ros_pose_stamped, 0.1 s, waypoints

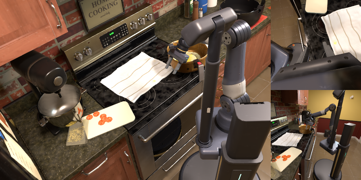R 304 312 1093, -30 48 -82, 69 70 16, 50. Camera -771 302 2010, 70 16 -70, 8 -99 -14
pose: {position: {x: 0.3045, y: 0.3119, z: 1.0926}, orientation: {x: -0.339, y: -0.893, z: -0.181, w: 0.236}}
gripper: {position: 0.0500}

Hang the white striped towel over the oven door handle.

pose: {position: {x: 0.2905, y: 0.3865, z: 1.0699}, orientation: {x: -0.343, y: -0.897, z: -0.166, w: 0.226}}
